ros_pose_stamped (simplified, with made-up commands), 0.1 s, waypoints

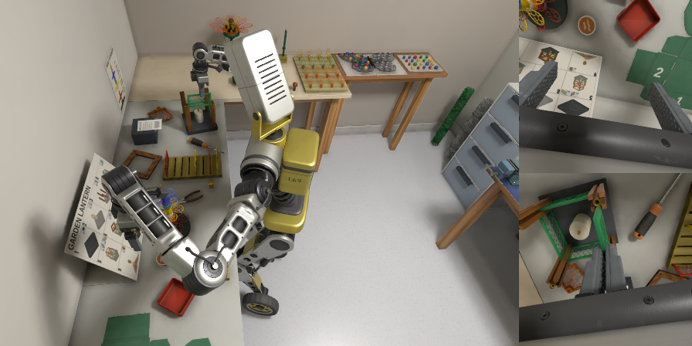R 433 -402 1029, 4 3 -100, -51 86 0, 4. L 335 396 1139, 0 0 -100, -33 94 0, 110. Base. Camera -47 785 1925, 9 -65 -76, -98 -20 5
right_pose: {position: {x: 0.4334, y: -0.4022, z: 1.0287}, orientation: {x: -0.265, y: 0.964, z: 0.009, w: 0.023}}
right_gripper: {position: 0.0036}
left_pose: {position: {x: 0.3351, y: 0.3956, z: 1.1393}, orientation: {x: -0.169, y: 0.986, z: -0.002, w: 0.002}}
left_gripper: {position: 0.1100}
base: {forward: 0.0000, left: 0.0000, turn_left: 0.000}

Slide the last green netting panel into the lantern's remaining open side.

right_pose: {position: {x: 0.4334, y: -0.4018, z: 1.0288}, orientation: {x: -0.266, y: 0.964, z: 0.009, w: 0.023}}
right_gripper: {position: 0.0000}
left_pose: {position: {x: 0.3351, y: 0.3956, z: 1.1400}, orientation: {x: -0.169, y: 0.986, z: -0.002, w: 0.002}}
base: {forward: -0.0001, left: -0.0001, turn_left: -0.001}
